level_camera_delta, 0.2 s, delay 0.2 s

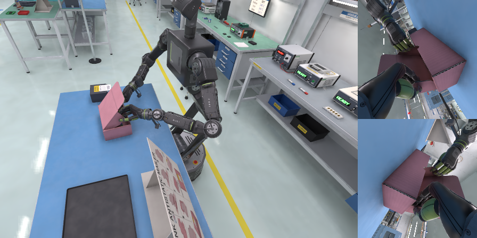R -361 758 958, -90 21 -39, 39 -3 -92, 0, tips 10 36 123, 19 49 125, 4 50 123, -12 51 121, -28 55 109. L -270 729 767, -87 23 -43, 44 1 -90, 0, tips 14 -42 124, 20 -54 125, 3 -53 125, -13 -56 120, -28 -52 109. Base. Camera 855, 5 67 74, 100 -8 0

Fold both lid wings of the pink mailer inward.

R500500500500500500529t503482500i501519501m500517501r500514500l500514500 L500503502500500499500t504474487i500516492m501508496r500500500l501502499 B500500500
